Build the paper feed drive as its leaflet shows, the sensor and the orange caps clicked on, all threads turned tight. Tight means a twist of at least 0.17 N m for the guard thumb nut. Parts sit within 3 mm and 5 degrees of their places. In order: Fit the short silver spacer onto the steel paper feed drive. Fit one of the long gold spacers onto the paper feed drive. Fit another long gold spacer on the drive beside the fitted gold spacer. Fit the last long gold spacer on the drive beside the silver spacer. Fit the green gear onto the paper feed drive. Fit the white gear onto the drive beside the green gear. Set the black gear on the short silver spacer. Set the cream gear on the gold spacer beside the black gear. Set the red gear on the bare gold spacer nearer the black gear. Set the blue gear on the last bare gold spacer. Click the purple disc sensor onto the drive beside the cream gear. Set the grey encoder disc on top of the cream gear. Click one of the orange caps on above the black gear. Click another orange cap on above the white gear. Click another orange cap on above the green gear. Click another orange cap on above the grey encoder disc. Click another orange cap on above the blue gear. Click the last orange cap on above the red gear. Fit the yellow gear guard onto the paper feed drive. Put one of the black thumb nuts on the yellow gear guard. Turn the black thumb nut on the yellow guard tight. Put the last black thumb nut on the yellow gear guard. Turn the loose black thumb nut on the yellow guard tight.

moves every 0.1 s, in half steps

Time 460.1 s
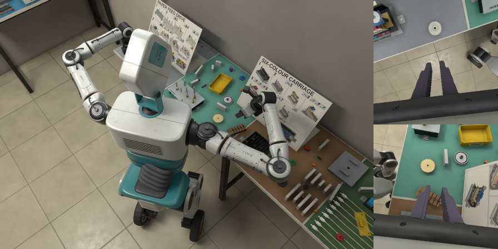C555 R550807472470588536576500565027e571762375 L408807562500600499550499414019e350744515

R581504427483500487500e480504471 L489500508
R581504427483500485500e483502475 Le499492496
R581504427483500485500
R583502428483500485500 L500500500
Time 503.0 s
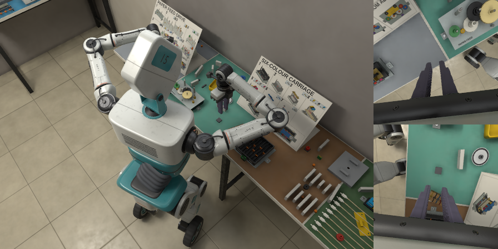C555 R530808479502600498576500565027e576757428 L444807556500600500530500405019e373742532

R565500416495504497500
R564500414
R564500414496502499500
R566500413496504499500
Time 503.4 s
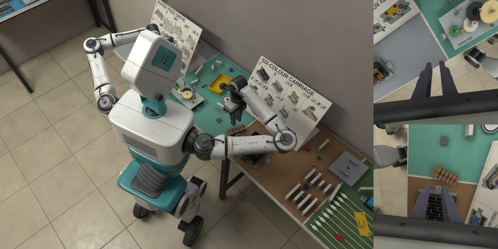C555 R544808460503600496578500563027e581759404 L444807556500600500530500405019e373742532

R567500415495504497500
R565500416
R565500416495502497500
R565498416495504497500
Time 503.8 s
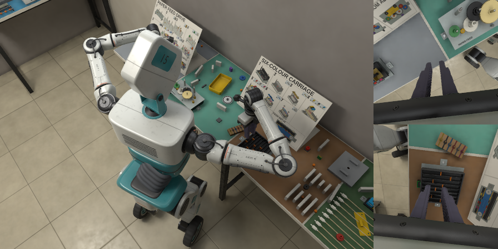C555 R559808441505600494579500561027e577762379 L444807556500600500530500405019e373742532

R565500416
R564500414498504498500
R564500414495504497500e452514424 Le500500500
R565500416e454512434
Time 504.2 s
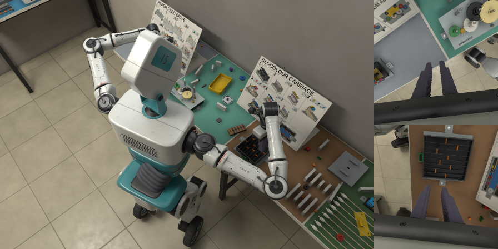C555 R573808422505600492581500559027e566764358 L444807556500600500530500405019e373742532

R565500418498502498500e447494437 Le500500500
R565500416497504496500e443474442
R564500414495504497500e445460452
R565500416495502497500e447454458
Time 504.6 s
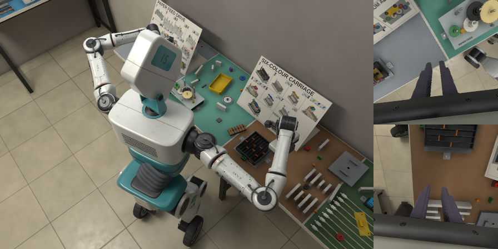C555 R588808403506599490582501557027e554759345 L444807556500600500530500405019e373742532

R565500416497502496500e451446471
R567498415497504496500e459452478
R567498415497504496500
R565500418497502496500
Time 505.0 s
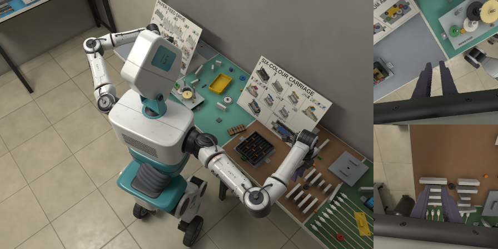C555 R601808387507599489583500555027e545750340 L444807556500600500530500405019e373742532

R563502418497502496500
R565502416497504496500
R565502416498504498500e509506504
R565502416496502499500e516508509
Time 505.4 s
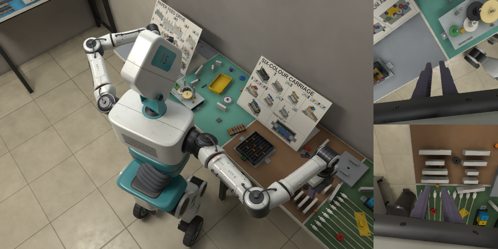C555 R617808366508599487585500553027e545750340 L444807556500600500530500405019e373742532

R565502418495502497500e516504511
R565500418497504496500e524506516
R565502418497504496500
R565508420
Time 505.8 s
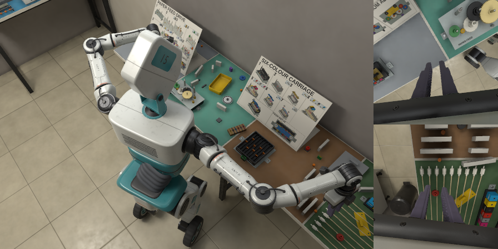C555 R631808347509598485586500551027e550751344 L444807556500600500530500405019e373742532

R564524424495502497500
R557542429
R543562449498502498500
R529570470
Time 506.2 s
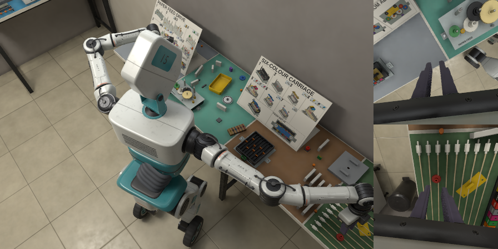C555 R641818333509598484587500550027e560755352 L444807556500600500530500405019e373742532

R516558489
R506538501
R503518504
hold
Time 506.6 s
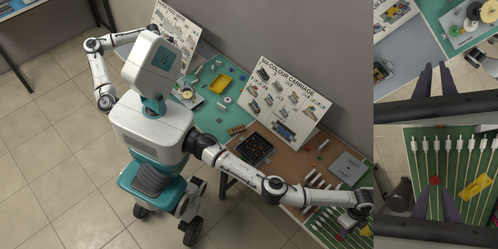C555 R643825332510598483586500550027e562757353 L444807556500600500530500405019e373742532

hold
hold
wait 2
R499512496
R498526492
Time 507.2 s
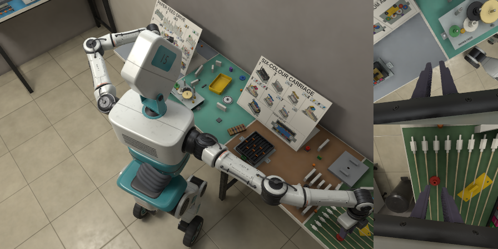C555 R643826332510598483587500550027e562757353 L444807556500600500530500405019e373742532

R498542492
R499550494
R499540496
R500524498
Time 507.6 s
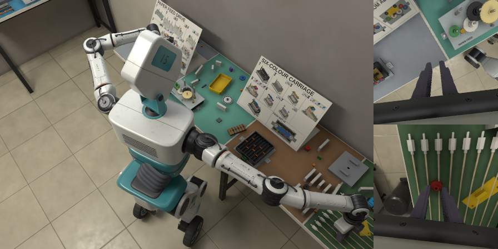C555 R642835330510598483587500550027e562759354 L444807556500600500530500405019e373742532

R500510500
hold
hold
R500500500500500500473
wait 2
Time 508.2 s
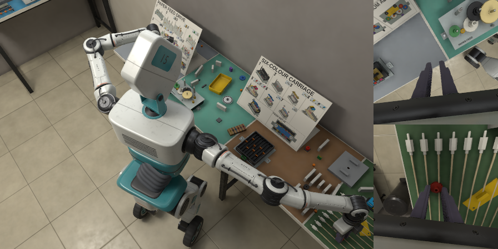C555 R642836330510598483587500550027e563760354 L444807556500600500530500405019e373742532

hold
hold
hold
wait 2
Re497510496
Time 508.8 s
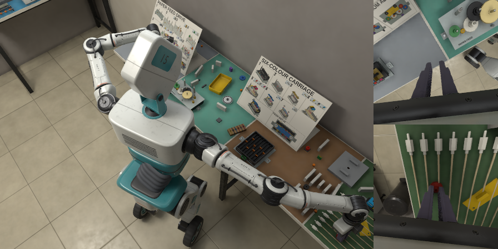C555 R642836330510598483587500550011e563760354 L444807556500600500530500405019e373742532

hold
Re497512496
hold
R500492500
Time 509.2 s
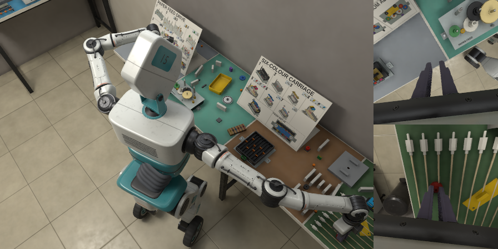C555 R642837330510598483586500550011e562762353 L444807556500600500530500405019e373742532

R500478498
R500454500
R500428502
R490412510
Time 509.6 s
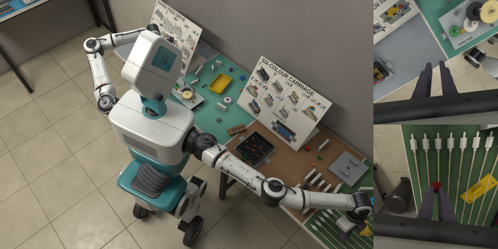C555 R642826331510598483587500550011e562760353 L444807556500600500530500405019e373742532

R478408523
R461422540500504500500e465480466
R445444560500508500500e453486458
R433468573500510500500e451490459
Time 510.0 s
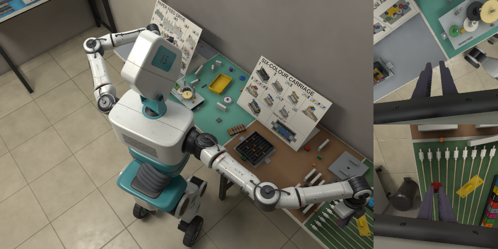C555 R635810339510598482588499548011e554755345 L444807556500600500530500405019e373742532

R426488578500512502500e459494468
R424500581503512504500e464498475
R425502582503512504500e472498481
R425502582502512502500e473484485
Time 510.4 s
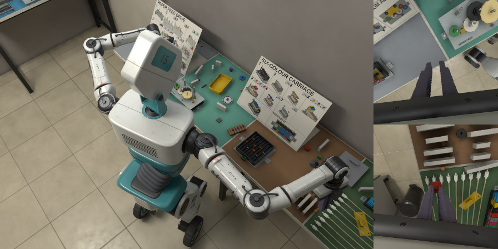C555 R619808356509598481592500540011e545754339 L444807556500600500530500405019e373742532

R423502583502512502500e478478490
R422502581503512504500e485480495
R424502581503512504500e490470502
R425502582503512504500
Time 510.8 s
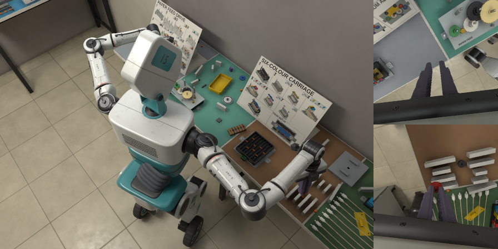C555 R602808373507598480595499532011e541748338 L444807556500600500530500405019e373742532

R423502583503512504500e509498506
R423504583502512502500e520514508
R425504582500512502500e531516514
R424502581500512502500
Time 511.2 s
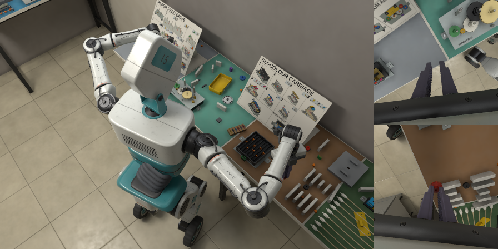C555 R588808389506598480597499524011e545749340 L444807556500600500530500405019e373742532

R424502581503512504500
R425502582503512504500
R425502584500512502500
R427502584500512502500
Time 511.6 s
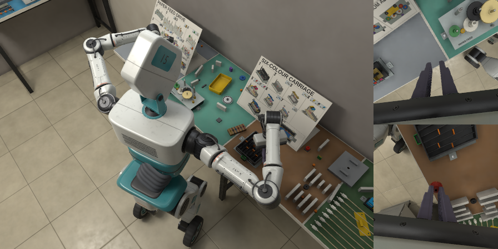C555 R570808409504598480599499514011e556751349 L444807556500600500530500405019e373742532

R429502584501512504500
R448500564501510504500
R472502534
R487502515
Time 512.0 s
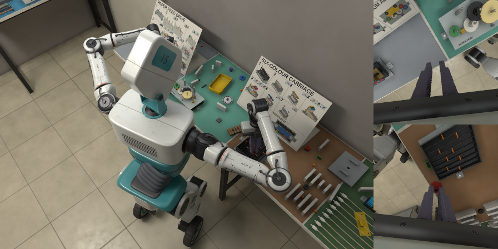C555 R559808422502598480600500508011e569758363 L444807556500600500530500405019e373742532

R490500510502502500500
R492500512
R492500512
R492500512
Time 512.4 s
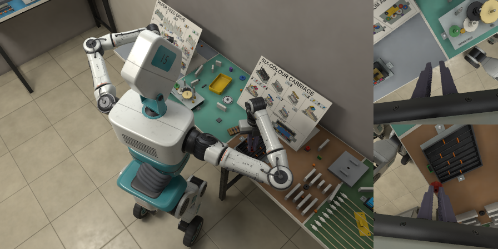C555 R557808424502598481600500507011e571760366 L444807556500600500530500405019e373742532

R492500510500502500500
R490502512500502502500
R490502512500502502500
R492500512
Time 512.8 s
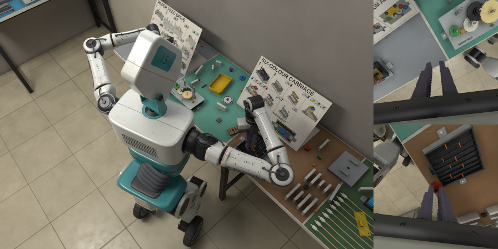C555 R555808427501598481600500506011e573762370 L444807556500600500530500405019e373742532

R494498509e510506518
R494498509500502498500e508506521
R492500512
R490500512500502500500e504486511 Le500500498
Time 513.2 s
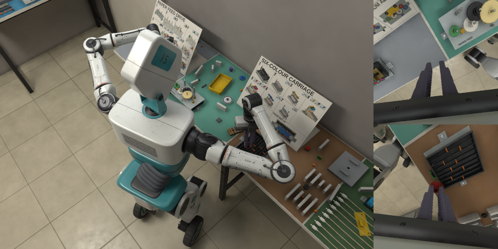C555 R553808429501598480600500505011e575764374 L444807556500600500530500405019e373741532

R487500517e506480517 Le500500498
R468500545500506502500e519478553
R446498578500510500500e531470602
R437496594500512498500
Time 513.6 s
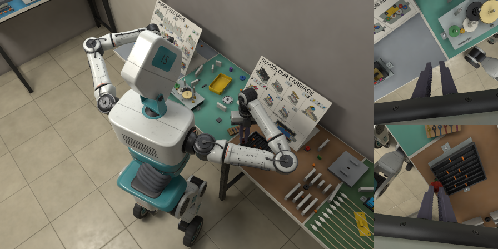C555 R547808438500598480600500501011e579759386 L444807556500600500530500405019e373741532

R437500592500512500500
R441502590503512504500
R441502591503512504500
R439500592502512502500
